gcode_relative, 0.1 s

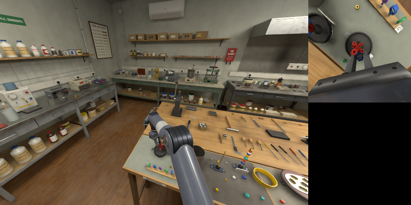R 580 269 71, -13 -18 -97, -82 58 0, 23. Base. Camera 31 176 709, 87 20 -46, 23 -97 0

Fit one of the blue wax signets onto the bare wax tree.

G91 G1 X0.0 Y0.0 Z0.0 A0.2 B-0.1 C0.0 S33.1
